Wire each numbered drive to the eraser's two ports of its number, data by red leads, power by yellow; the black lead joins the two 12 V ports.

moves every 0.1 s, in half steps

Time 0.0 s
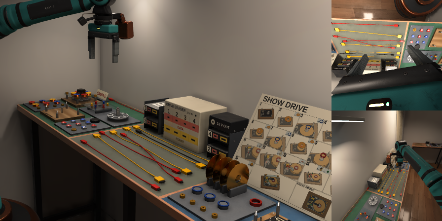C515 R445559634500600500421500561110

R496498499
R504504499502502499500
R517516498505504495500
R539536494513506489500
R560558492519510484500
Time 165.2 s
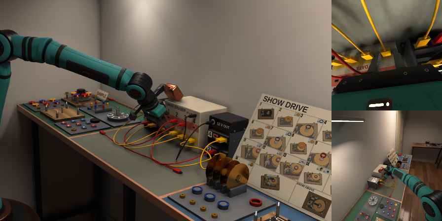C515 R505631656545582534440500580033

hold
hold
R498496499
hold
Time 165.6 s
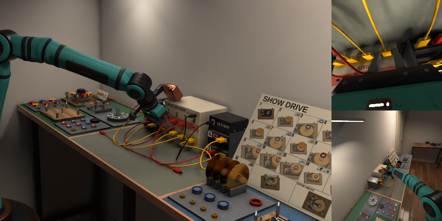C515 R505630655546582534440500580033

hold
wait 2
R489482493500498500500
R479466486500494500500
R461438475500488500500
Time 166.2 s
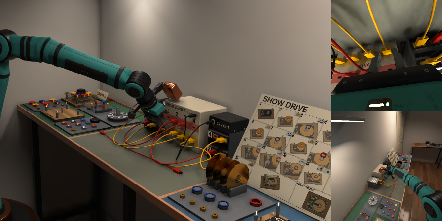C515 R503628654545582535439500579033

R446420469499482502497
R431416471499472502500
R421426476497464503500
R420448490497456503500
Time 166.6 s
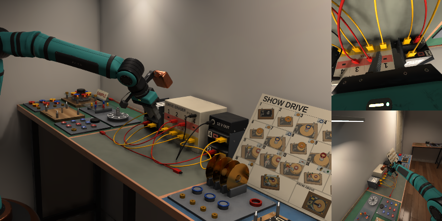C515 R492615650538583541427500568030

R423470500497454503500
R427488509497452503500
R430496514497452503500
R431500516497452503500
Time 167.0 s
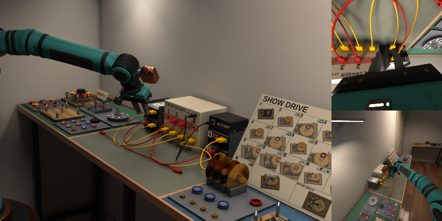C515 R481613651525584547411500546030

R431500516497454503500
R431502518498454501500
R430502520498454501500
R432506521496452501500
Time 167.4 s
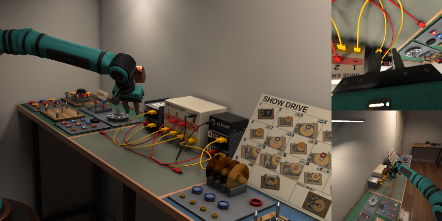C515 R470614654512585551402501522030

R434510521496452501500
R438516522496452501500
R438520522496452501500
R440524523496454501500
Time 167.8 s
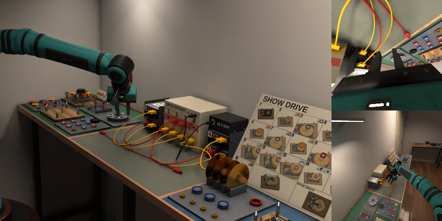C515 R460617658498587550400501494030

R442528523496454501500
R443530526496454501500
R445534526496454501500
R448534525496454501500
